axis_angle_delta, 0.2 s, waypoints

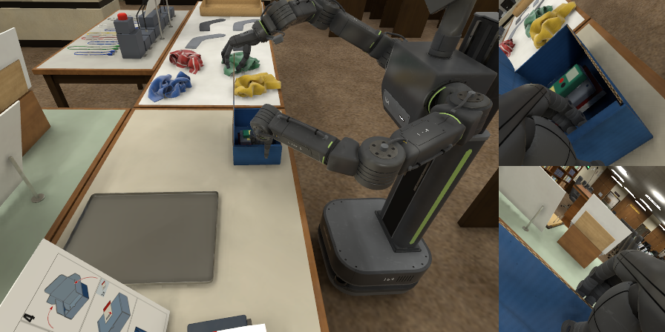R 665 -61 291, 31 3 -95, 95 7 31, 19, tips 13 24 104, 18 54 105, 3 55 105, -11 55 102, -23 56 92. L 566 81 59, -3 0 -100, -7 100 0, 30, tips 13 -18 105, 18 -60 105, 3 -61 105, -11 -60 103, -23 -63 92. Base. Camera 657 838 642, -4 -76 -65, -100 4 1

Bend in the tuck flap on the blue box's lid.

right position: 0.3 0.0 0.0; rotation: 0.09 -1.00 0.00 6.3; gripper: 1.2; thumb: 0.0 0.3 0.0; index: 0.0 -0.5 0.0; middle: 0.0 -0.4 0.0; ring: 0.0 -0.4 0.0; little: 0.0 -0.5 0.0
left position: 0.0 0.0 -0.3; rotation: 0.22 0.29 0.93 0.6; gripper: 2.2; thumb: 0.0 -0.4 0.0; index: 0.0 0.6 0.0; middle: 0.0 0.5 0.0; ring: 0.0 0.6 0.0; little: 0.0 0.5 0.0
base: 0.0 0.0 0.0
